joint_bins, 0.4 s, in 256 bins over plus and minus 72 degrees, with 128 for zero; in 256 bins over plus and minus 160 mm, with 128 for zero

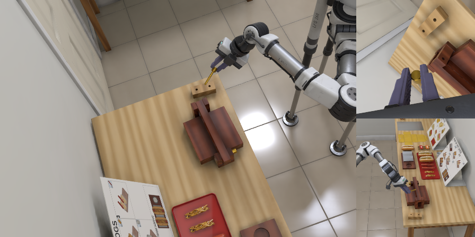R joints -33 101 73 131 101 72 56, 607 -302 224, 40 -48 -78, -20 78 -59, 16. Torso joints 634. Base. Camera 1232 269 1456, -27 -39 -88, -64 76 -14

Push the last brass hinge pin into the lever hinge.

125 133 144 136 139 126 163 1 128 128 128 128
